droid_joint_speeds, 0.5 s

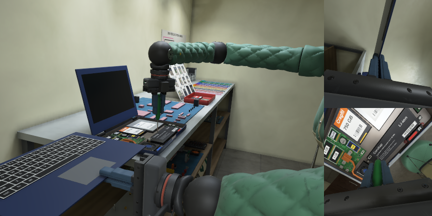R joints 92 12 -92 93 -88 89 -61, 726 175 119, -1 0 -100, -62 -78 1, 17. L joints 61 98 -93 122 -56 -39 49, 653 614 88, 100 0 0, 0 0 100, 3. Torso joints 595. Base. Camera 392 999 343, 35 -91 -23, -93 -37 6

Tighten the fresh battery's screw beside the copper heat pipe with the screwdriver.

[-0.03, -0.16, 0.02, -0.17, -0.02, 0.03, -2.04, 1.00, 0.00, 0.00, 0.00, 0.00, 0.00, 0.00, 0.00, 1.00, 0.000, 0.000, 0.000, 0.000]
